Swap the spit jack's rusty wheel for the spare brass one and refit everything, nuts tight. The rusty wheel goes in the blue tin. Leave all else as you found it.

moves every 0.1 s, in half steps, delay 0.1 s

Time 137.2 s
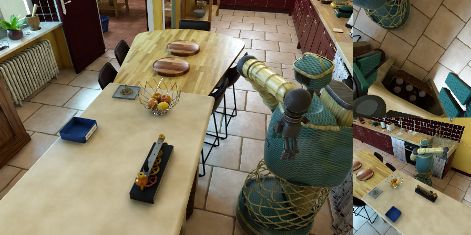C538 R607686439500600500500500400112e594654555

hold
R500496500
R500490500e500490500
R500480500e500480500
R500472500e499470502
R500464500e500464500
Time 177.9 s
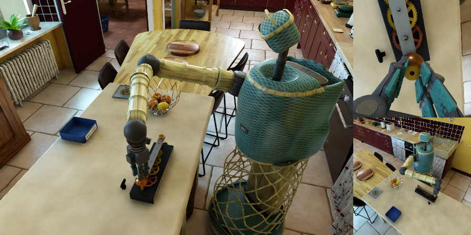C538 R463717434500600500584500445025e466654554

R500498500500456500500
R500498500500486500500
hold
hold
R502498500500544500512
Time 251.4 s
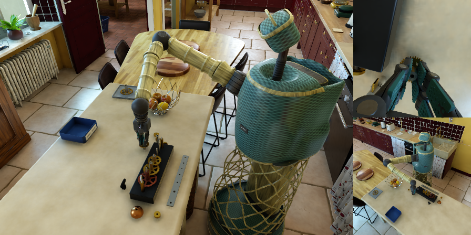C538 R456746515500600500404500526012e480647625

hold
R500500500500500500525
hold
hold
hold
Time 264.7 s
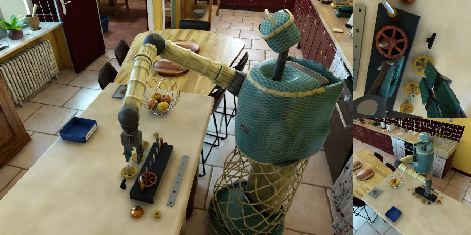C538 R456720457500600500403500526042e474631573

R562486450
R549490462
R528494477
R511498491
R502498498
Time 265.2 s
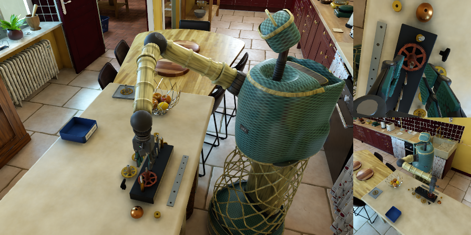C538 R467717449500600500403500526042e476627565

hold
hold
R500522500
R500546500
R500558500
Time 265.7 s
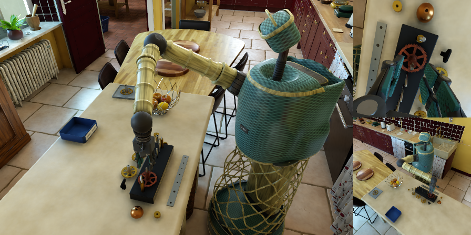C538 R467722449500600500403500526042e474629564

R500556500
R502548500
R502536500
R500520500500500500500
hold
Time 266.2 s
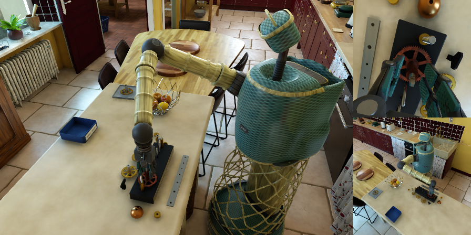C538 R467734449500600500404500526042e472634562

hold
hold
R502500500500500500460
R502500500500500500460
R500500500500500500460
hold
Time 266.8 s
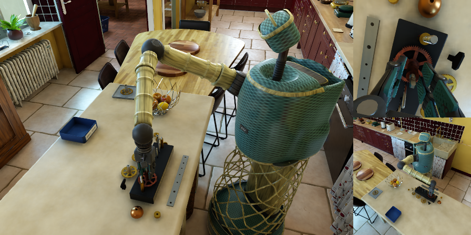C538 R467734449500600500404500526017e472634562

hold
hold
R502484500
R502458500
R502436500
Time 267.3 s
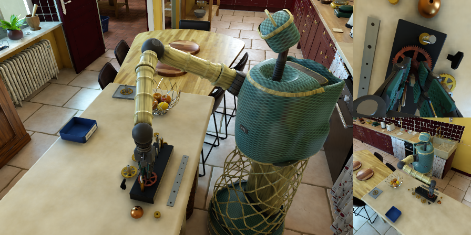C538 R467730449501600500404501526017e473633563

R502426500
R500426500
R500428500
R500418500
R500404500
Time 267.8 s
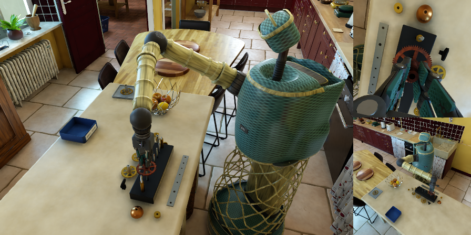C538 R467710449500600500404500526017e477624566

R493390507
R479384518
R457406540
R430450566
R409494582
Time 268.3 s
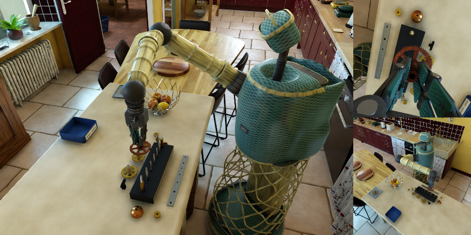C538 R458685458500600500404500526017e481618576

R405522585
R409536582
R411538580
R413538580
R411536582
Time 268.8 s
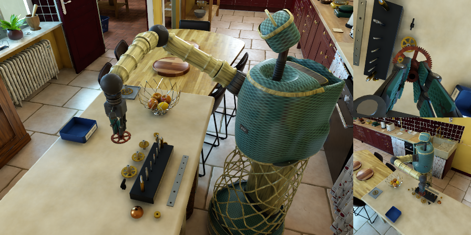C538 R432694481501600499404501526017e477628592

R411538582
R411538582
R411536582
R411536582
R411538582
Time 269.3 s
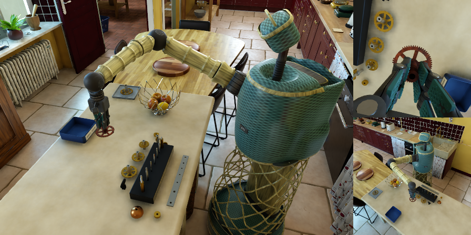C538 R406705504501600499404501526017e475638603

R413536580
R413538580
R411538580
R411538580
R411536580
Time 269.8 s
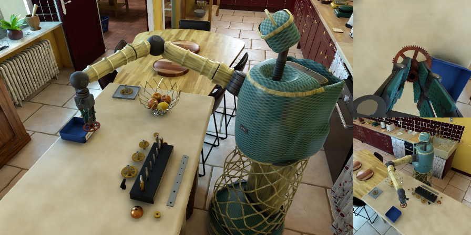C538 R381716527501600499404501526017e472648606

R412534578
R416534576
R427528565
R444520547
R468510525
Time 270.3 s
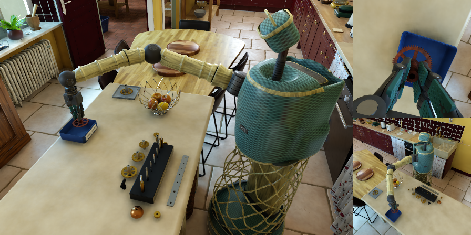C538 R360725547501600499404501526017e468658600

R489502507
hold
hold
hold
hold
hold
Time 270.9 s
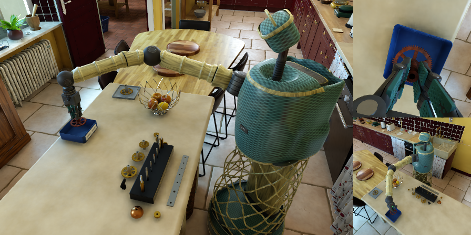C538 R358726548500600499403501526017e467659599

R504494498
hold
R502496498
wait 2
R502518498
R502542498
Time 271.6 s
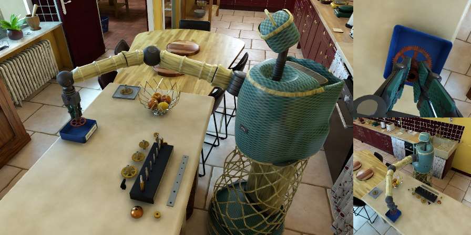C538 R359727548500600499403501526017e467659599

R502558500
R502558500
R502550500
R502538500
R502526498
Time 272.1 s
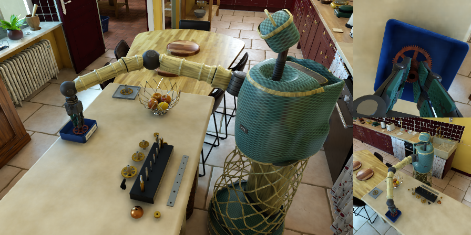C538 R359742548501600500403501526017e466666599

R502520498
R502508500
hold
hold
hold
R502498498502500500525
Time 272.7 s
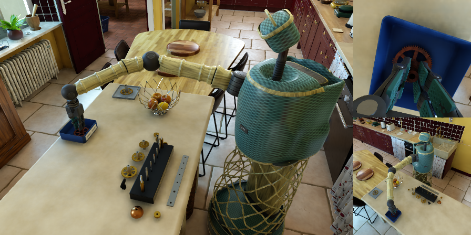C538 R359745548500600499403501526017e466667599

hold
hold
hold
R500484500
R500458500
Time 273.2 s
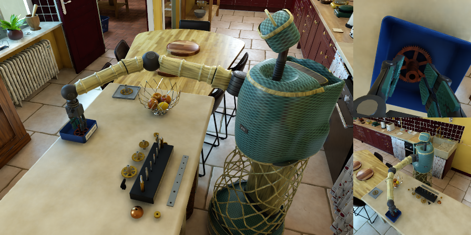C538 R359744548501600500403501526042e466666599

R502442498
R504438498
R502454500
R500478500
R500498500500500500500
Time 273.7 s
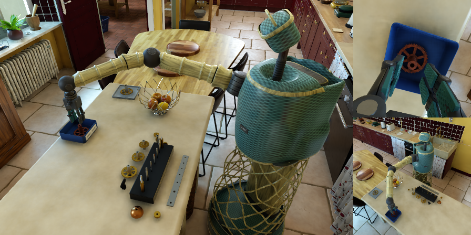C538 R359732548500600500403500526042e467661599

hold
hold
hold
R502498498 B500500499
B500500491
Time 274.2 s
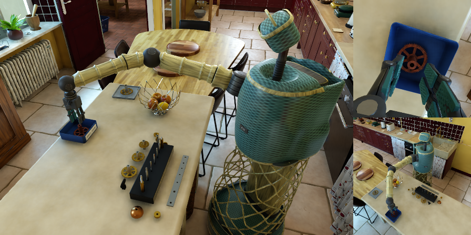C538 R359732548500600500404500526042e467661599

B500500477
R503496506 B501500462
R503496508 B501500449
R501498504 B500500439
R503498504 B500500433
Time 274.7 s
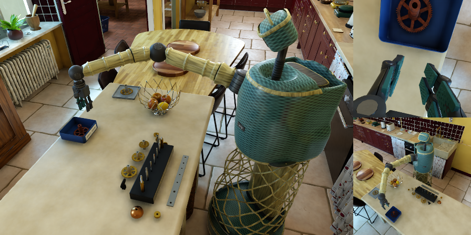C538 R365732592501600500409500541042e480661625

B501500433
B501500436
B501500444
B501500455
R500498496 B501500470
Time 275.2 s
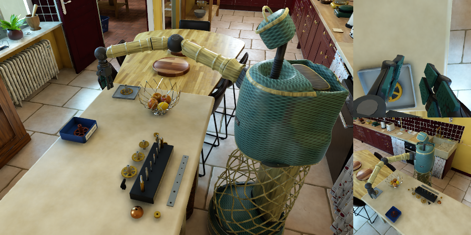C538 R386732650500600499420501560042e506661656

R498498492 B501500485
R496498488
hold
hold
hold
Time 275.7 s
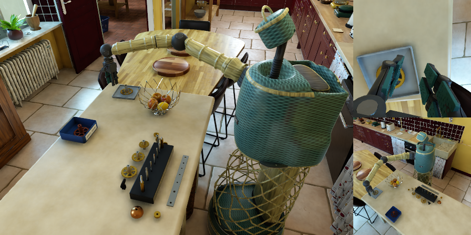C538 R389732655500600500422500562042e509661659

hold
hold
hold
hold
hold
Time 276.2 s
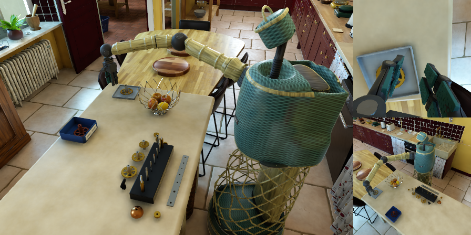C538 R389732655500600500422500562042e508661659

E501500
E515499
E543497
E575495
E598494
E602494
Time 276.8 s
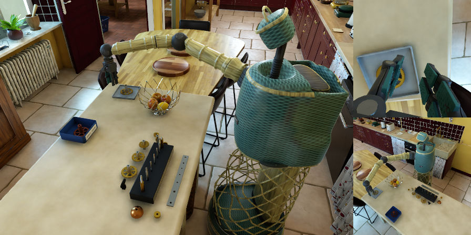C538 R389732655500600500422500562042e508661659

E585495
E553497
hold
hold
hold
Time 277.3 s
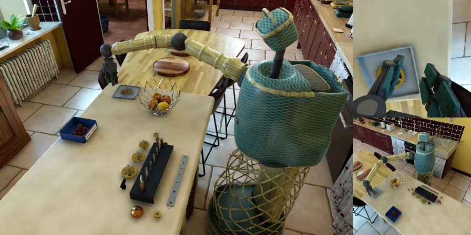C538 R389732655500600500422500562042e508661659

hold
hold
hold
R528488502500494500500
R560478506500488500500
R585466512500486502500
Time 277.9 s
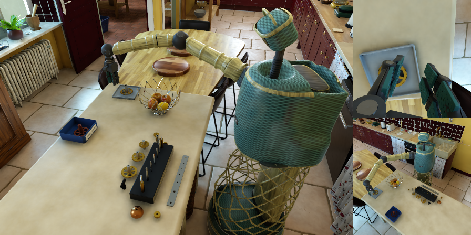C538 R395730656500600500419500559042e514659665

R594464510500484500500
R580470507498484498500
R558478504498488498500
R532488502500494498500
hold
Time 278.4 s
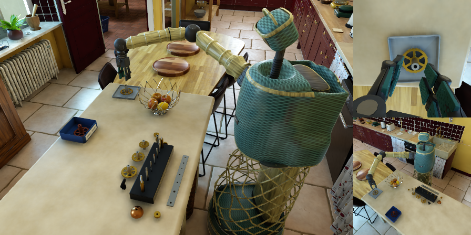C538 R413723658500600500413500549042e531655680

hold
R500500498
hold
R500498498
R496506502500488500500
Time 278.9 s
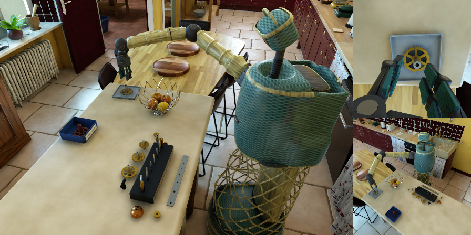C538 R413723658500600500413500549042e531655680

R491522511500468500500
R489544517500458500500
R489564517500460502500
R493570510500470500500
R498562504500486500500
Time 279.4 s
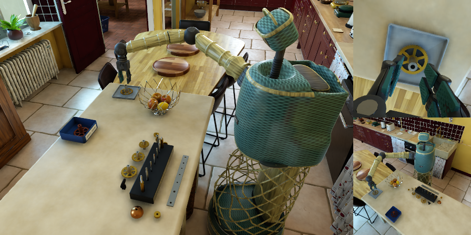C538 R410737662501600500402501519042e528661680

R500546498
R502532498
R502516498
hold
hold
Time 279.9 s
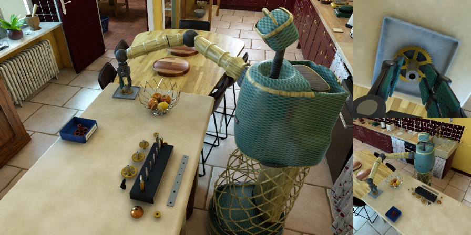C538 R410745662500600500402500518042e527664680

hold
hold
hold
R502498500
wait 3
R500500498500500500460
R500500498500500500460
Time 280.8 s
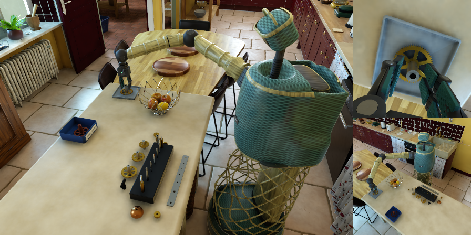C538 R410745662500600500402500518042e527664680

R500498498500500500460
hold
hold
hold
R500480498
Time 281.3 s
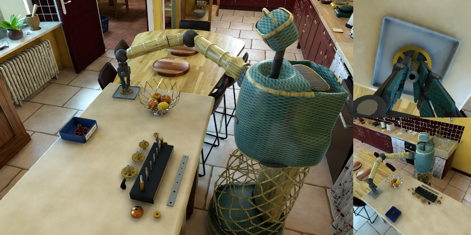C538 R410745662500600499402500518017e527664680

R500452498
R500416498
R502384496
R503368490
R505368482502500500500
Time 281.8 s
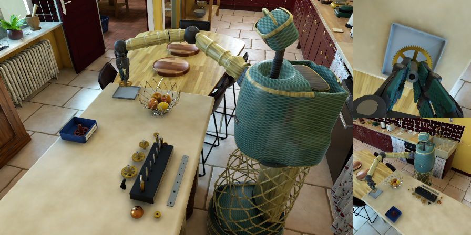C538 R410722662500600499402500518017e529655679

R511382459
R519402425
R527432398
R532466380500502500500
R535488372
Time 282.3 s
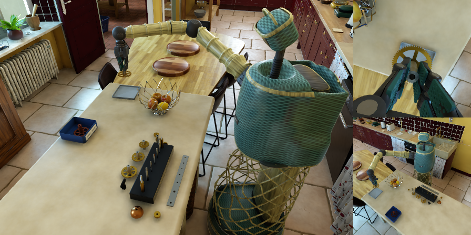C538 R416700641499600501402499519017e531645676

R535498372
R535500372
R535500370498502500500
R535500370e476486470
R535500368
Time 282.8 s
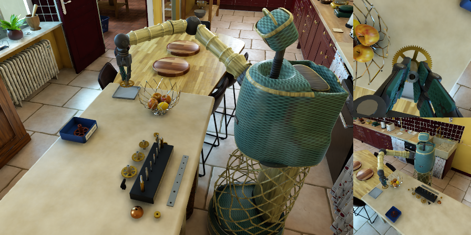C538 R425700606499600500402499520017e527639670

R535502370498502498500
R535500372
R535500370
R535500370
R535502372500502500500
